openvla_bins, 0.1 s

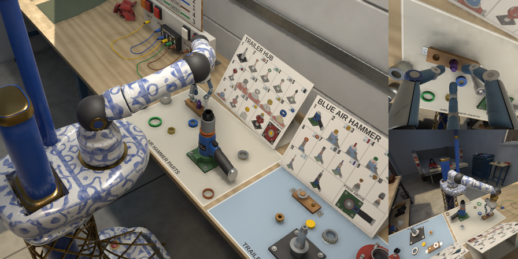R 19 -141 1836, -1 73 68, 42 62 -66, 38, tips 0 -27 147, 24 13 147, -23 13 146. Base. Camera 1231, 0 -73 -68

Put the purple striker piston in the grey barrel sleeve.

128 134 133 128 128 128 68 128 128 128 128 128 128 128 128 128 128 128 128
